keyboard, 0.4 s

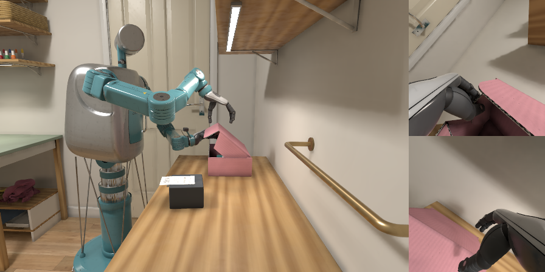R 74 139 1109, 6 99 11, 99 -4 -14, 80, tips 15 0 124, 21 94 125, 4 94 125. L 76 246 1293, 95 5 -30, -30 25 -92, 0, tips 16 -41 123, 21 -58 125, 4 -55 124. Base. Camera 378, 0 19 98, 100 0 0

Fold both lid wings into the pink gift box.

R> a8 f37 w14 k5 q5 j6 L> x1 thumb 0 -3 -2 middle 0 1 -1
